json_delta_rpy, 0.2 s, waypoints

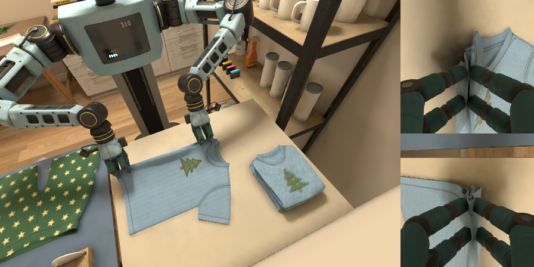R 483 -172 57, 42 -3 -91, -90 6 -42, 0, tips 19 -5 131, 19 11 130, -19 15 130, -19 -1 130. L 502 141 59, 42 -2 -91, 91 -5 42, 0, tips 18 8 129, 19 -8 128, -19 -8 127, -19 7 126. Base. Camera 896 -22 643, -58 22 -78, 43 90 -7

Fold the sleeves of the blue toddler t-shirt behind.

{"right": {"position": {"x": -25.3, "y": 2.6, "z": -19.3}, "rotation": {"roll": -0.1, "pitch": -2.4, "yaw": 0.0}, "thumb": {"thumb_x": 0.1, "thumb_y": 27.7, "thumb_z": -18.8}, "index": {"index_x": 0.0, "index_y": -39.4, "index_z": -29.7}, "middle": {"middle_x": 0.0, "middle_y": -37.7, "middle_z": -25.7}, "ring": {"ring_x": 0.0, "ring_y": 34.8, "ring_z": -30.9}}, "left": {"position": {"x": -25.2, "y": 1.1, "z": -19.3}, "rotation": {"roll": -0.1, "pitch": -2.4, "yaw": 0.0}, "thumb": {"thumb_x": 0.0, "thumb_y": -24.2, "thumb_z": -15.1}, "index": {"index_x": 0.0, "index_y": 33.2, "index_z": -24.0}, "middle": {"middle_x": 0.0, "middle_y": 27.2, "middle_z": -18.5}, "ring": {"ring_x": 0.0, "ring_y": -29.0, "ring_z": -20.1}}, "base": {"forward": 0.2, "left": 0.0, "turn_left": 0.0}}
